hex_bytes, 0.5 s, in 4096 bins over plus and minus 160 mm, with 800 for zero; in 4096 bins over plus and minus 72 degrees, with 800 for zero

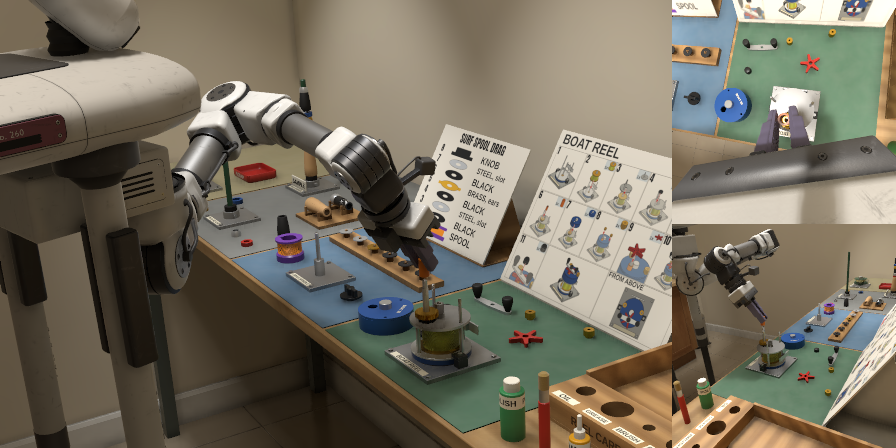R 91 572 1526, 39 83 41, 73 0 -69, 15. Camera 744, -2 31 95, 100 8 0

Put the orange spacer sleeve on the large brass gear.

74480490780B7FA807FFF
